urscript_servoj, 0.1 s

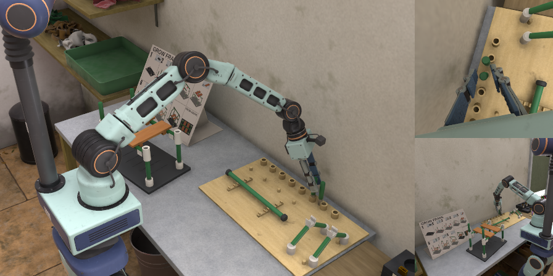R joints -4 57 -27 74 7 36 46, 680 -230 938, 20 -36 -91, -86 -50 1, 34. Torso joints 425. Base. Camera -367 -1116 2012, 47 68 -56, 82 -57 -1
servoj([-0.0622, 1.0014, -0.4782, 1.2945, 0.1157, 0.6274, 0.8026])
rq_move(192)
set_torso([0.425])
set_base([0.000, 0.000, 0.0000])

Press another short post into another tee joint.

servoj([-0.0623, 1.0001, -0.4784, 1.2942, 0.1155, 0.6290, 0.8024])
rq_move(254)
